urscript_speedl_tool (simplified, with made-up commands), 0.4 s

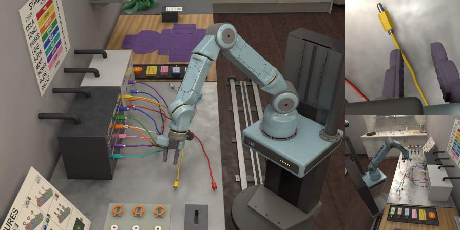R -30 1044 1157, -17 90 -39, -92 -1 39, 30. Base. Camera 1128, -2 58 81, 100 3 0

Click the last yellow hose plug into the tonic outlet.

speedl(in_tool([-0.026, -0.078, 0.047, 0.16, 0.00, -0.37]), a=5)
rq_move(147)
set_base([0.000, 0.000, 0.000])
